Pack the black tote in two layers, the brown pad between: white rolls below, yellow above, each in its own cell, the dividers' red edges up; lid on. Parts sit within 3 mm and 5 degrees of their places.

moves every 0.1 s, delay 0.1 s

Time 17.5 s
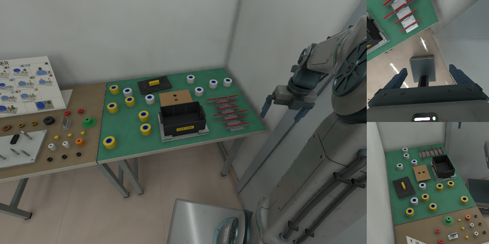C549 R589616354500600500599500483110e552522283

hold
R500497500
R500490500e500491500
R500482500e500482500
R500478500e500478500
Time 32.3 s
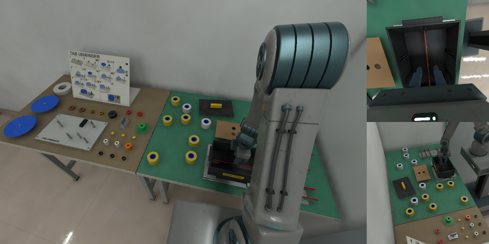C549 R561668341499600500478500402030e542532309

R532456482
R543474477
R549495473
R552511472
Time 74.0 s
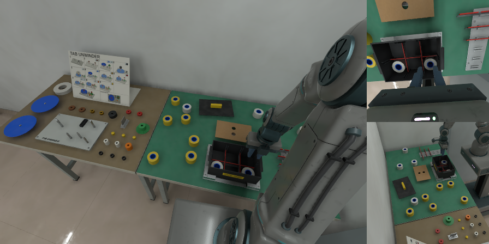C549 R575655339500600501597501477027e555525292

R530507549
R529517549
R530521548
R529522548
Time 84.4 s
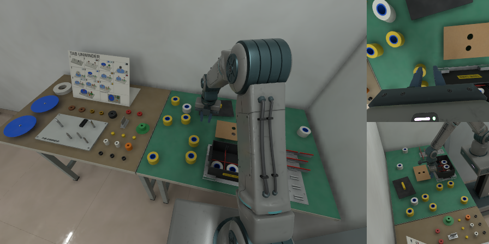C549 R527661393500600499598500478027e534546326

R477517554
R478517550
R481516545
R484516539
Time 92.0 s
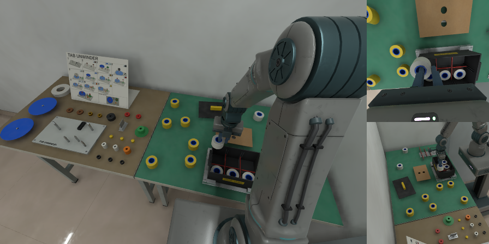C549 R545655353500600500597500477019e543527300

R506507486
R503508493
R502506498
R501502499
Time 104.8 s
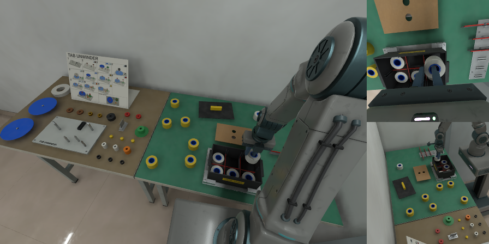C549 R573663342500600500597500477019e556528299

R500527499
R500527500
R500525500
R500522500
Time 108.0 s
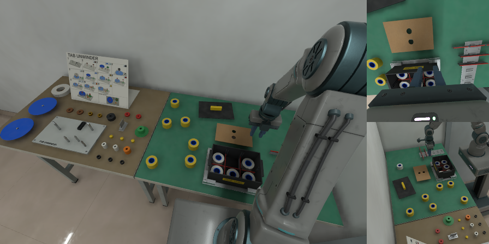C549 R583652363500600499597500477027e559532306

R525519553
R525520553
R525520553
R525520552
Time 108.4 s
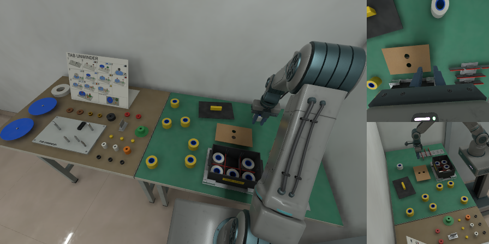C549 R593659386500600499597500477027e566547323

R524520551
R522519547
R519519542
R516518535
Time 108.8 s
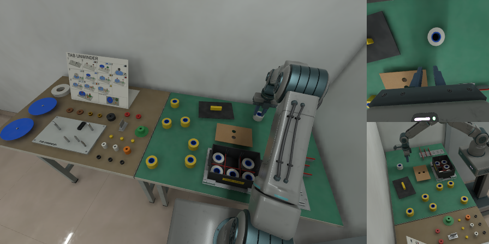C549 R604667408500600499597500477027e573567337

R514518529
R511517522
R508516516
R504513510
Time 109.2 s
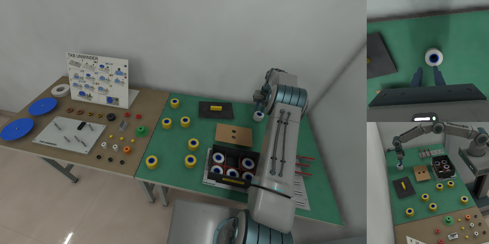C549 R610675421500600499597500477027e577588345

R502510505
hold
hold
hold
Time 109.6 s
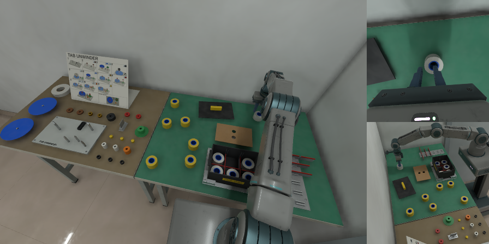C549 R611679424500600499597500477027e578595347

hold
hold
R500504500
R500508501500499501500
R500510501
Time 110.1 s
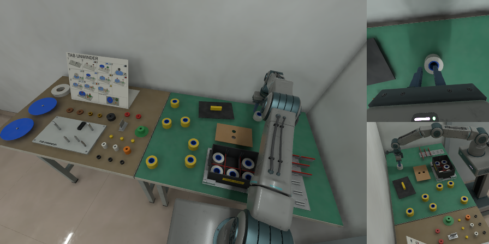C549 R611679424500600500597500477027e578595347

R500509500
R500508500
R500507500
R500504500
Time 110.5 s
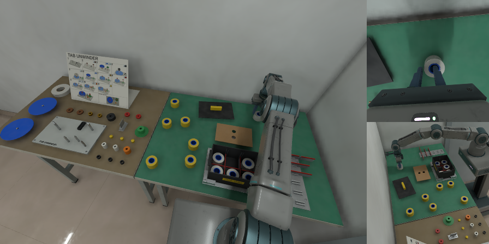C549 R611684424500600499598500478027e578599347

hold
hold
R500500500500500500497
R500500500500500500496
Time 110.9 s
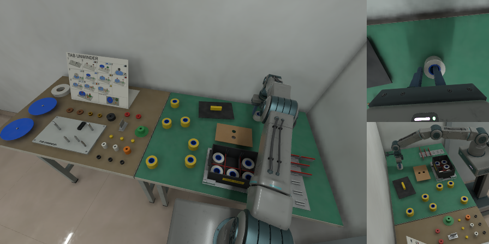C549 R611685424500600500598500478027e578599347

hold
R500500500500500500497
hold
R500500500500500500497
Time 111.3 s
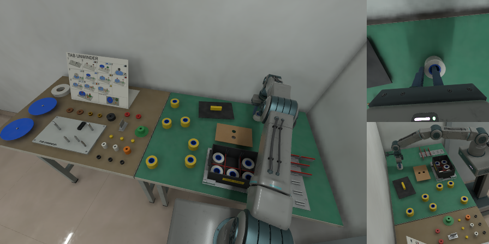C549 R611685424500600500598500478020e578599347

hold
hold
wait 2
R500490500500500500496
R499479499500500500509
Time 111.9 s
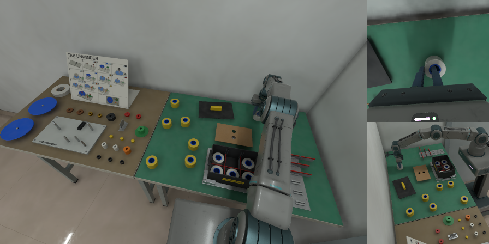C549 R611685424500600500598500478019e578599347

R496467495
R492463489
R484467477
R475476465
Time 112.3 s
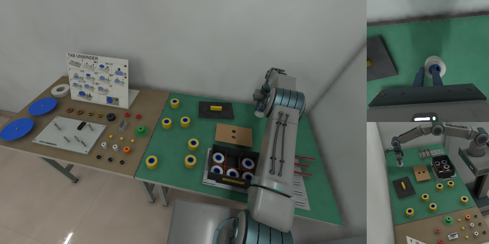C549 R609673422500600500598500478019e577587345

R469482457
R466486452500501500500
R464489449
R463489448499500500500
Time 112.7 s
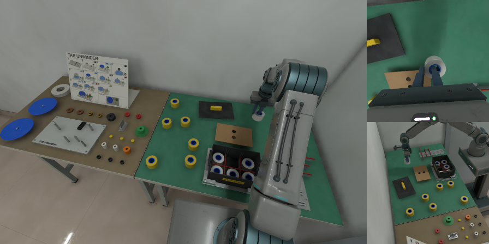C549 R597664404500600501597500478019e569560334

R463490448
R463490448
R463490449
R463490449
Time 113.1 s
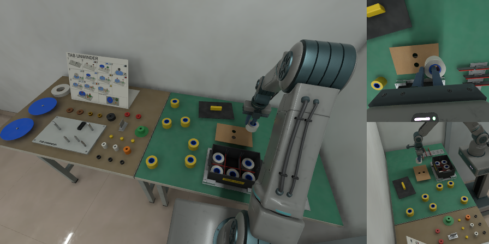C549 R581660382500600501597500478019e560542320

R466492451
R469493455
R472495461
R475498466
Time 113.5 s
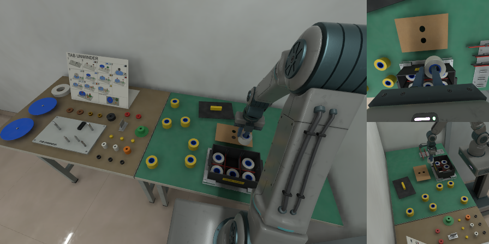C549 R566656361500600501597500477019e552531305

R480501472
R484503478
R489505485500500500500
R494507491
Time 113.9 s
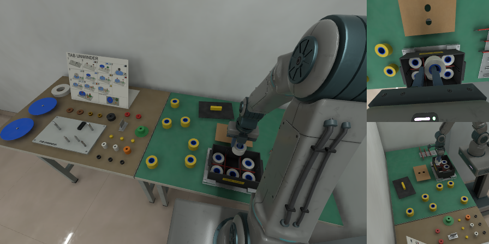C549 R557656348500600500597500478019e548526297

R498506496
hold
hold
hold
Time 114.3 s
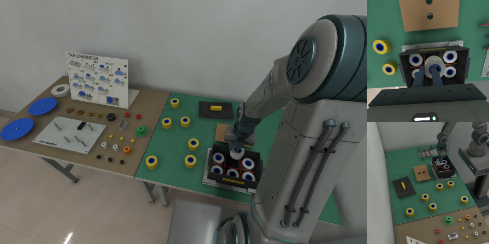C549 R555659346500600500597500477019e548527298

hold
R501506500
R501514500
R501521500
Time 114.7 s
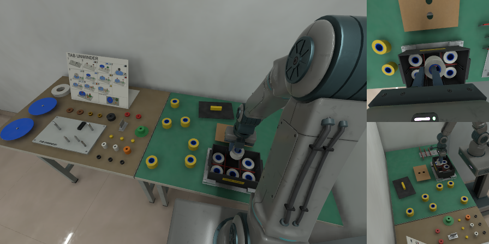C549 R555660346500600500597500477019e548527299

R501525500
R501528500
R500528500
R500525500
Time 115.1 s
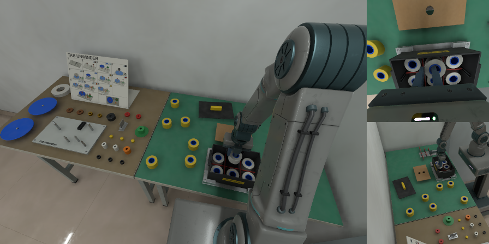C549 R556672346500600500597500478019e549532308

R500522499
R500518499
R500514500
R500509500
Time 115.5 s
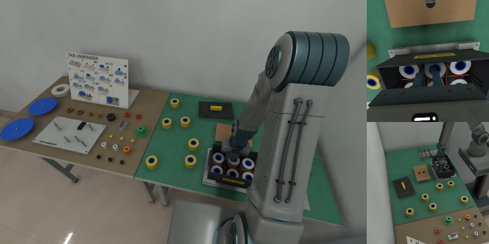C549 R556681346500600500597500478019e551538317

R500506500
hold
R500501500
hold
hold
hold
R500500500
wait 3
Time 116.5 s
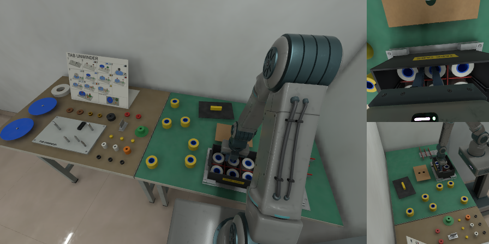C549 R556683346500600500597500478019e551540320

R500500500500500500510
R500501500500500500503
R500502500
R500502500
R500502500
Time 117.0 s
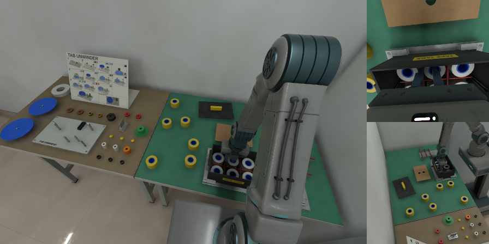C549 R556683346500600500597500478022e551541320

hold
R500500500
R500495500
R500489500
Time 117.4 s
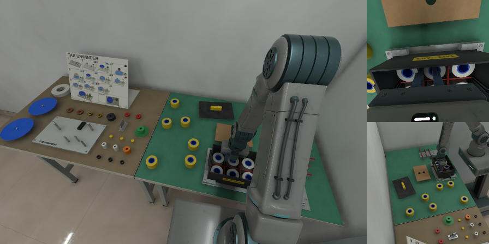C549 R556683346500600500597500478022e551541320

R500482500
R500477500
R500471500
R500470500
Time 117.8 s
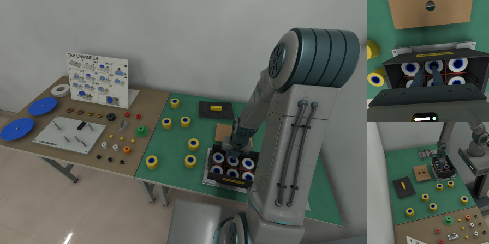C549 R556675346500600500597500478022e550536314

R500473500
R500479500
R500486500
R501492500
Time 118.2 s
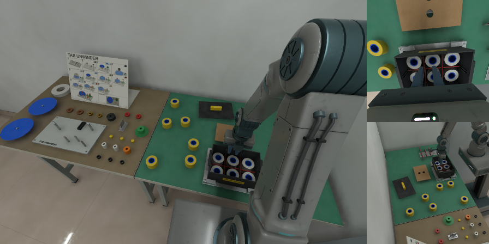C549 R556664346500600501597500477022e548529303

R501496500
hold
hold
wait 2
R501495506500507499509
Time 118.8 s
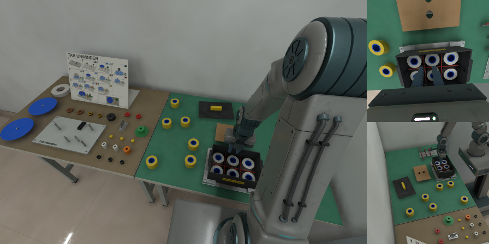C549 R556662346500600500597500477022e548528301

R504491513501514498500
R507496521502521497500
R509503526502526496500
R510508529502528496500
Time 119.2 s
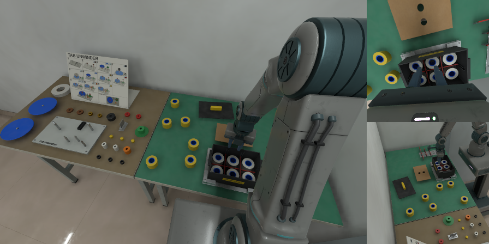C549 R558660351503600502591498459031e546529303

R510510529502529496500
R510512528503529496500
R510513528503529496500
R509513527503529496500
